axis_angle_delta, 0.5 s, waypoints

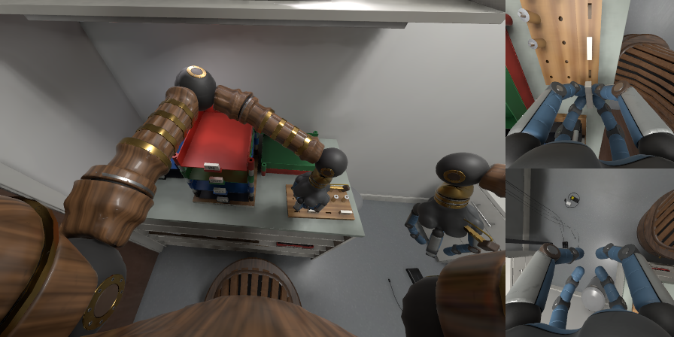R 281 -560 192, -39 -30 -87, 58 65 -49, 38, tips 0 -29 179, 29 0 179, 0 29 179, -29 0 179. L 423 -172 122, 4 4 -100, -67 -74 -5, 12, tips 0 16 178, 16 -4 177, 3 -16 177, -14 4 176. Base. Head 5 54. Camera 109 4 769, 59 6 -81, 9 -100 0

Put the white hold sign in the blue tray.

right position: 0.0 -0.1 0.0; rotation: 0.75 -0.67 0.03 0.1; thumb: 0.0 -0.1 0.0; index: 0.0 0.0 0.0; middle: -0.1 0.1 0.0; ring: -0.1 0.0 0.0
left position: -2.3 0.5 9.6; rotation: 0.85 -0.53 0.05 20.5; gripper: 0.0; thumb: 0.1 -1.2 -0.7; index: -1.5 1.4 -0.9; middle: -0.8 1.5 -0.9; ring: 1.0 -1.3 -0.5
